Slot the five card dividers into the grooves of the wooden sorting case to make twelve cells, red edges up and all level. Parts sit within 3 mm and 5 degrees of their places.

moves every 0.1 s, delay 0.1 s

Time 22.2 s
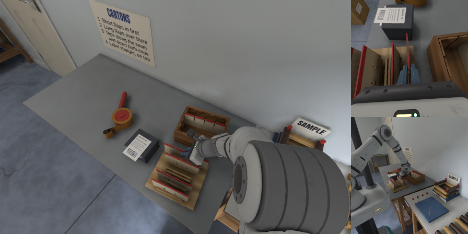C553 R509678333447581525542500591003e531554265 E611553

hold
hold
R500488500
R500475500
R500459500
R501450502
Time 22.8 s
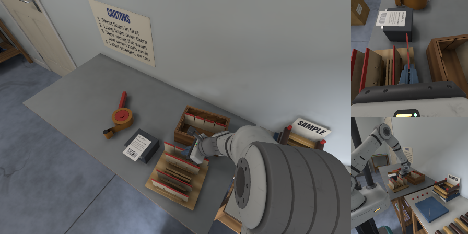C553 R509671333447581525542500591002e530548261 E611553

R507448511
R514454521500499500500
R523471534500498500500
R529486543500498500500
R531498547500498500500
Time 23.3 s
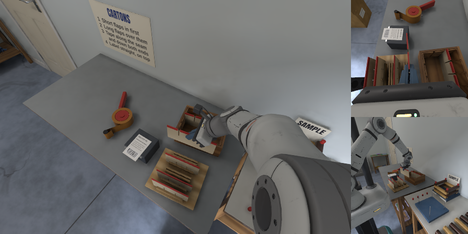C553 R516649343447581524541500591002e533546259 E611553

R530501546501498500500
R525502537
R518502527
R509501514501500500500
R503500505
